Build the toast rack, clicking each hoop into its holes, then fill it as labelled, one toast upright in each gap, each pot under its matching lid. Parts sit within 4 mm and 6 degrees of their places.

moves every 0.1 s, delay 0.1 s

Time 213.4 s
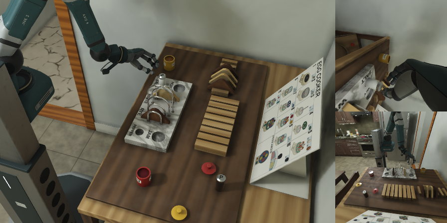C547 R480737526577559474533498594021t515529625i522564625m504564625e408620501

R525500508499500499500
R535500512
R545501516499500499500
R551501518499500499500
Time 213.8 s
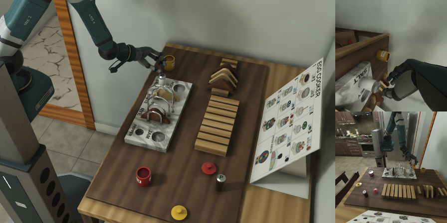C547 R490737529577558473533499594021t515529625i522564625m504564625e411622502

R553500519499500498500
R553500520
R552502520
R551505520499500498500
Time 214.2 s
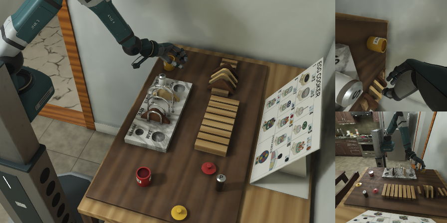C547 R515738538578556472534500594021t515529625i522564625m504564625e422634506

R550512519
R548517519499499498500
R542520517
R535519515
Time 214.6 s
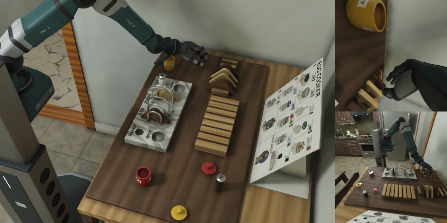C547 R536743545579554472533501594021t515529625i522564625m504564625e432650509

R525514511500500499500
R515509507
R506504504
R501501502
